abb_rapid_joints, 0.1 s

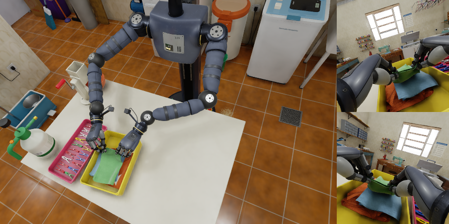R joints 70 39 -82 72 28 -8 72, 760 -144 982, 46 50 -73, 82 8 57, 0, tips 13 42 124, 23 51 126, 3 52 127, -12 46 121, -28 49 110. L joints 63 11 -72 71 -4 -41 92, 747 -59 983, 54 -41 -74, -82 -7 -56, 0, tips 20 -42 124, 24 -54 127, 5 -42 123, -12 -45 121, -27 -49 110. Torso joints 702. Base. Camera 933 400 1879, -45 -30 -84, -38 92 -12
T_ROB_R: MoveAbsJ [70.1,38.6,-81.7,72.4,28.4,-8.4,72.2], vmax, fine, tool0;
T_ROB_R: g_MoveTo 0.0;
T_ROB_R: Set_thumb [12.5,42.3,124.4];
T_ROB_R: Set_index [22.8,50.7,125.8];
T_ROB_R: Set_middle [3.4,51.8,127.2];
T_ROB_R: Set_ring [-11.7,46.3,120.6];
T_ROB_R: Set_little [-28.0,48.6,109.6];
T_ROB_L: MoveAbsJ [63.2,11.1,-71.8,70.6,-3.6,-40.7,91.8], vmax, fine, tool0;
T_ROB_L: g_MoveTo 0.0;
T_ROB_L: Set_thumb [19.8,-41.8,124.3];
T_ROB_L: Set_index [24.0,-53.7,126.7];
T_ROB_L: Set_middle [4.7,-41.6,123.0];
T_ROB_L: Set_ring [-12.3,-45.4,120.7];
T_ROB_L: Set_little [-27.3,-49.1,109.5];
Set_torso [701.8];
Set_base [0.0,0.0,0.0];

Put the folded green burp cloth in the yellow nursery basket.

T_ROB_R: MoveAbsJ [73.8,39.6,-88.4,73.8,30.8,-9.3,75.7], vmax, fine, tool0;
T_ROB_R: Set_thumb [16.4,60.2,117.3];
T_ROB_R: Set_index [19.9,37.4,120.4];
T_ROB_R: Set_middle [4.5,42.8,122.4];
T_ROB_R: Set_ring [-11.7,46.5,120.7];
T_ROB_R: Set_little [-27.9,48.5,109.6];
T_ROB_L: MoveAbsJ [63.8,11.5,-73.3,71.4,1.1,-42.2,91.2], vmax, fine, tool0;
T_ROB_L: Set_thumb [17.3,-57.6,118.0];
T_ROB_L: Set_index [20.1,-37.7,120.9];
T_ROB_L: Set_middle [4.6,-41.9,123.2];
T_ROB_L: Set_ring [-12.3,-45.5,120.8];
T_ROB_L: Set_little [-27.3,-49.8,109.5];
Set_torso [700.7];
